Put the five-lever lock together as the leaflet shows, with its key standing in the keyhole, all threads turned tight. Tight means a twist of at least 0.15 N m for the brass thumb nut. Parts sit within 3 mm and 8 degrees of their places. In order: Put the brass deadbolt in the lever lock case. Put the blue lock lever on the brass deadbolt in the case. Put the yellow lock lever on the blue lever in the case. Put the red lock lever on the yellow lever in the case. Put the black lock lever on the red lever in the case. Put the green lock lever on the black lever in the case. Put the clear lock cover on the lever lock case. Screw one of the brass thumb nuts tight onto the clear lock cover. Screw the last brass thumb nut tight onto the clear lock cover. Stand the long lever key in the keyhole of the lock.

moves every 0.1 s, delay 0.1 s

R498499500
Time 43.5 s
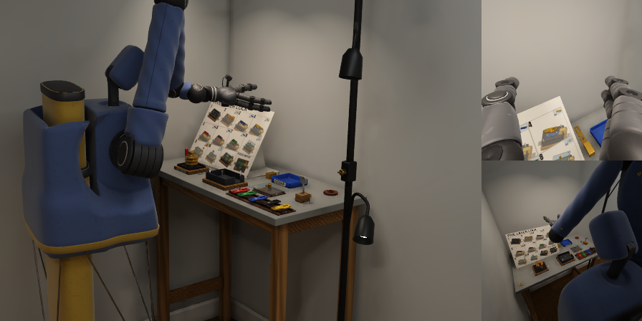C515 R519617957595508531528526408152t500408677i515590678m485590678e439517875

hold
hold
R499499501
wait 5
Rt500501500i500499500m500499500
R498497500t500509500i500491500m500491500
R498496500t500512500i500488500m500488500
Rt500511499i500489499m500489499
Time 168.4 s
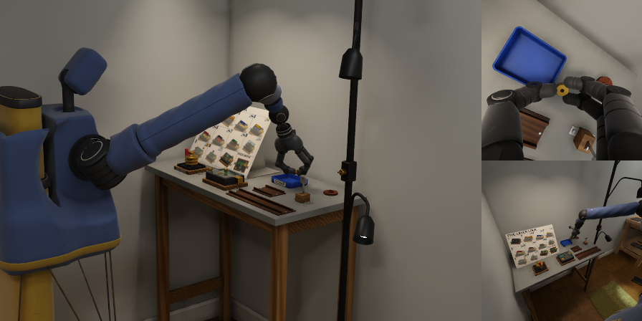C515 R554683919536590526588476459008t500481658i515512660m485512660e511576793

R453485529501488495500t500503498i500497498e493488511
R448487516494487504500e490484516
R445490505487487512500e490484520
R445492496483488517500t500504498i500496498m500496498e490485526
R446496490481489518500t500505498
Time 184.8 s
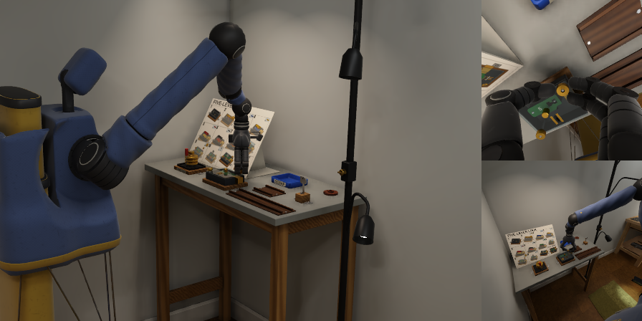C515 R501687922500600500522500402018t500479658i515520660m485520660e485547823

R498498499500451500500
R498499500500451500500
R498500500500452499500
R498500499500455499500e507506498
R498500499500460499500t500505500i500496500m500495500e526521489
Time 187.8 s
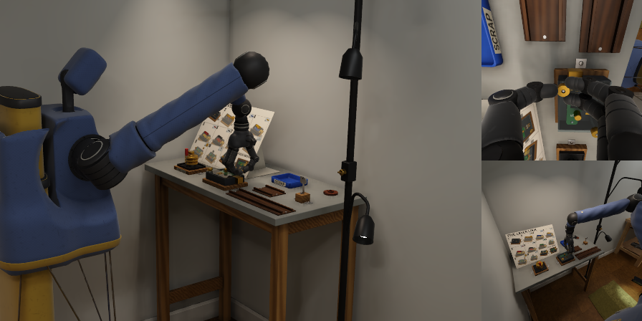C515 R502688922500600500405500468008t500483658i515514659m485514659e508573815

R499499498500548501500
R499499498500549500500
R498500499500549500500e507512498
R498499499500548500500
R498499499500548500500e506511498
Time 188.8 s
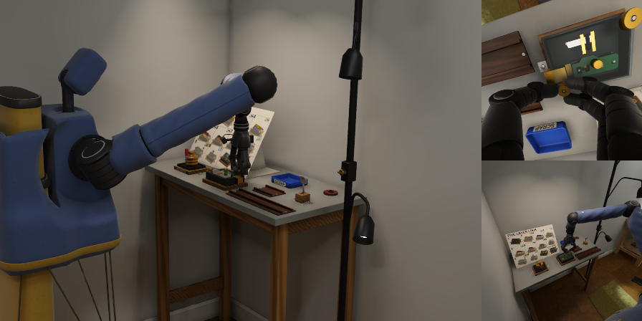C515 R501688921500600500493500600008t500484657i515515659m485514659e515584814

R498499500501544500500e491483499
R497499500500543500500e485472502
R498499500500536500500e490483502
R498499500500525500500
Rt500502499i500498499m500498499
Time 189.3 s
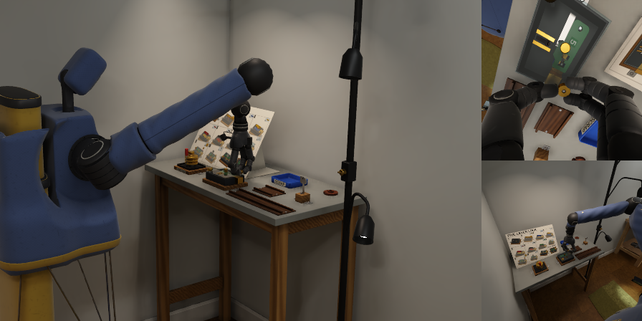C515 R501688921500600500556500583008t500484657i515515659m485514659e510576815

R499498500500496500500t500499500i500501500m500501500
R499497500500480500500t500498500i500502500m500502500e498496498
R500497499500466500500t500497500i500503500m500503500
R500497499500458500500t500497500m500503500e495491499
R500497500500454500500t500498500
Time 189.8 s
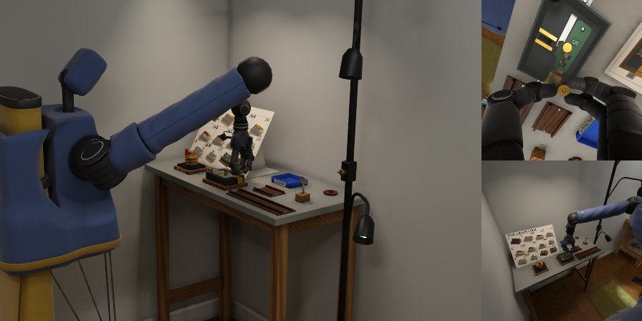C515 R501688920500600500529500596014t500481658i515519660m485516660e508573814

R499497501500453499500m500502500e494490501
R499498501500453499500
R500498501500453500500m500501500e494491502
R501498501500452500500
R500498501500451499500e492490503
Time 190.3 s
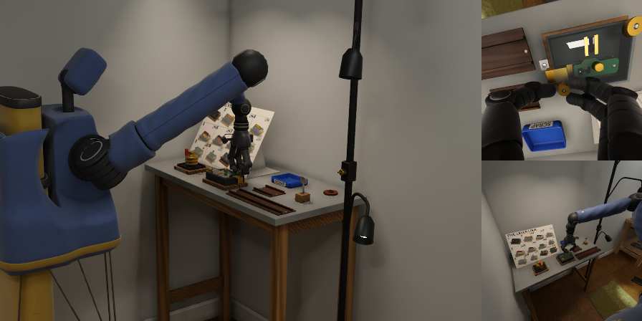C515 R502687921500600500444500583017t500479658i515519660m485519660e504567815

R499499501500451499500
R499498501500451499500i500501500e492490504
R499498501500450500500m500501500
R499498501499451500500e491489505
R499498501500451499500
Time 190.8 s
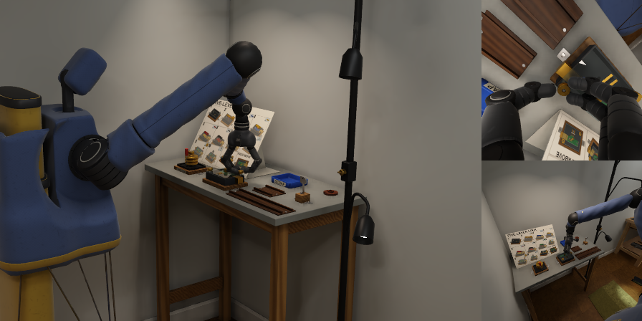C515 R502687921499600500400499496018t500479658i515520660m485519660e499561817

R498498502500451499500e489488506
R498499501500451499500
R498498502500451499500t500500501e489489506
R498499501500451500500
R497498501500451500500e488488506
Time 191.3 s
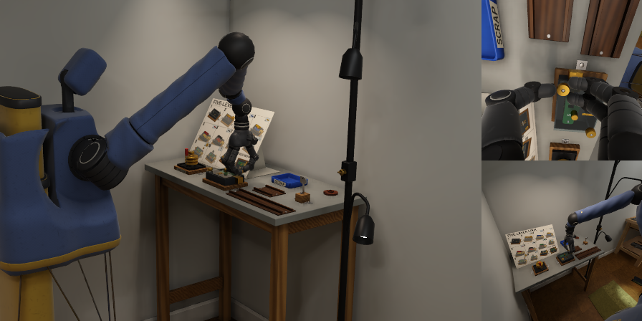C515 R502687922500600500444500417018t500479658i515520660m485520660e493554820

R498499500500451499500
R498498500500450499500
R497498500500451499500e488489507
R497499500500451500500
R497498500500451500500e486489508
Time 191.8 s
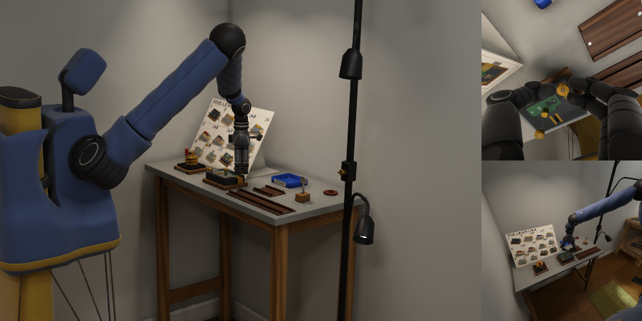C515 R501687922500600500524500403018t500479659i515520660m485520660e485546823

R498499500500451499500
R498499499500451499500
R498500499500452500500e494496505
R498500499500455500500e511509496
R499500499500461499500t500505500i500496500m500495500e526521489
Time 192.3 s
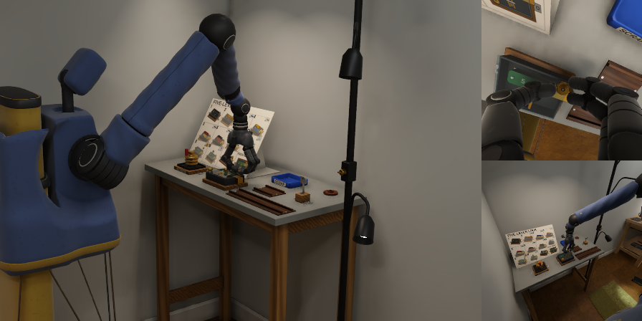C515 R500687922500600500592500460018t500479659i515520660m485520660e481543824

R500501499500470499500e529524489
R499500500499480500500i500496500e522520493
R498499500499490500500t500500499i500499500m500499500
Rt500502498i500499499m500499499
Rt500504497i500497498m500497498
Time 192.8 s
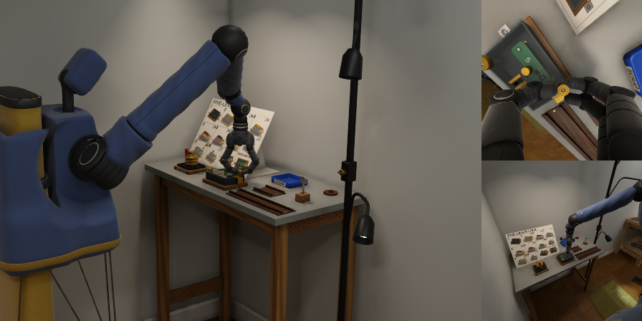C515 R500688921500600500600500500012t500482659i515516660m485515660e489550821

Rm500498499
R499499500500503500500t500503499i500497499e508508498
R499499500500510500500m500498499e513513496
R499499501500519500500t500504498i500497499m500497499
R499499501500530500500
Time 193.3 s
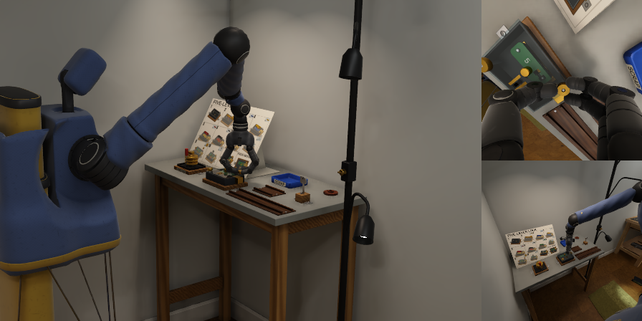C515 R500688921500600500599500489010t500483658i515516659m485514659e493554820

R499499501500540500500t500505498i500497499
R500499501500545500500i500496499m500497499
R500499501500548500500t500506497i500496498m500496498e512513498
R500499501501549500500
R500499501501549500500t500507497i500495498
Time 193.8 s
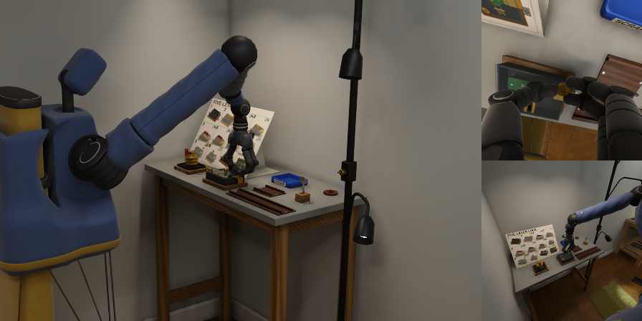C515 R501688922500600500555500416009t500483658i515515659m485513659e499560818

R501499501500549501500e511514499
R501499500500549501500
R501499500500549500500
R501499499500548500500e510514498
R501499499500548500500
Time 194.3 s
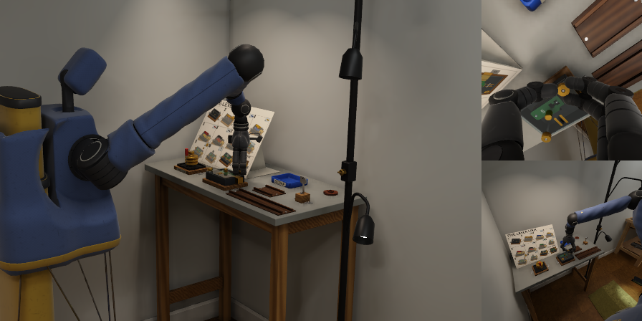C515 R501688922500600500467500406008t500483658i515514659m485514659e504567817

R500499499500549500500e509513498
R500499499500549501500
R500499498500549500500e509513497
R500500498500549500500
R499499498500549500500e508512497
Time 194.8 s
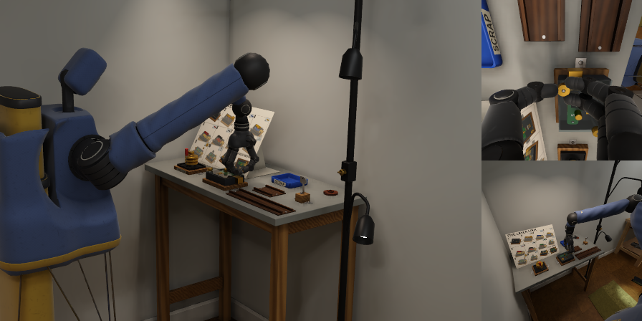C515 R502688922500600500405500469008t500483658i515514659m485514659e509573816

R499499498501549500500
R498499498501549500500e507512497
R498499498500549501500
R498499498500549501500e507511499
R498500498500549500500
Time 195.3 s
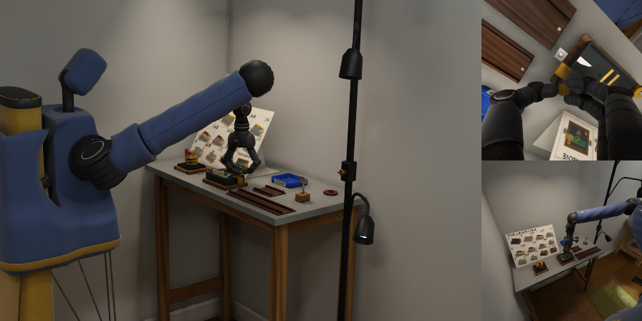C515 R502688921500600500413500549008t500484658i515514659m485514659e512579814

R497499498500549500500e506511499
R497499499500549500500
R497500499500548500500e506511499
R497500500501547500500e504507499
R497499500501545500500e500500499
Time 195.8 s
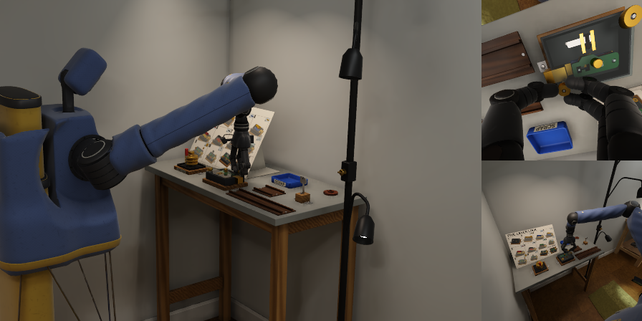C515 R502688921500600500486500599008t500484658i515515659m485514659e514583814

R497499500500544500500e492485501
R497499500500543500500e486475502
R497499500500534500500e491485501
R498499500500524500500t500504498
R499499500500509500500t500502499i500498499m500498499
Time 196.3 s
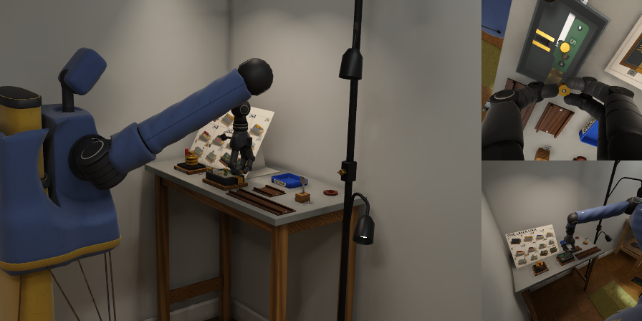C515 R501688921500600500556500583008t500484658i515515659m485514659e510576815

R499498500500494500500t500499500i500501500m500501500
R499497500500479500500t500498500i500502500m500502500e498496498
R499497500500467500500t500497500i500503500m500503500
R499497500500458500500t500497500m500503500e495492499
R500497500500454500500
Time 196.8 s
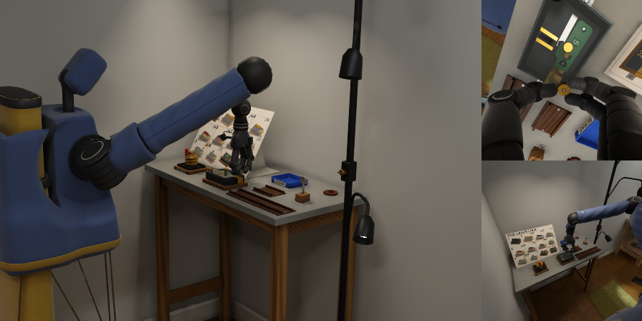C515 R501687921500600500520500598015t500481658i515519660m485517659e508573814

R500497500500452499500m500502500e494490501
R500498501500452499500
R500498501500452500500e493490502
R500498501500452500500
R500498501500451499500i500501500
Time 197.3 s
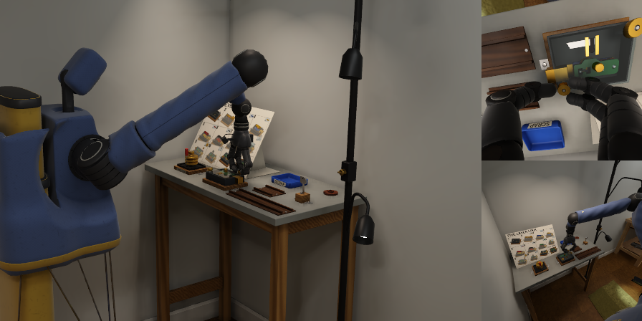C515 R502687921500600500435500576017t500480658i515519660m485519659e504567815

R499499501500451499500e493490504
R499498501500452499500t500499500
R499498502500452499500e491489505
R499499501499452500500m500501500
R499498501499452500500e490489505
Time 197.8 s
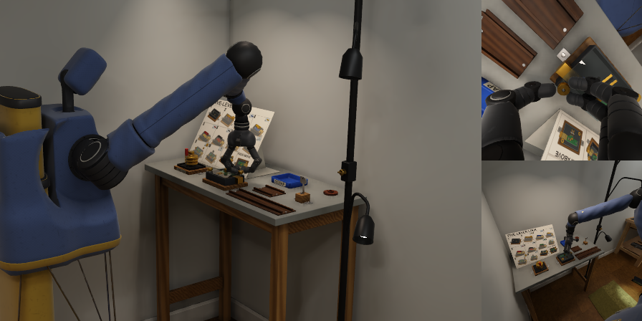C515 R502687921500600500400500495018t500479658i515520660m485519659e499561817

R499499501500452499500
R498498501500452499500e490489504
R498498501500450500500
R497498501500450500500e489488506
R498498501500450499500
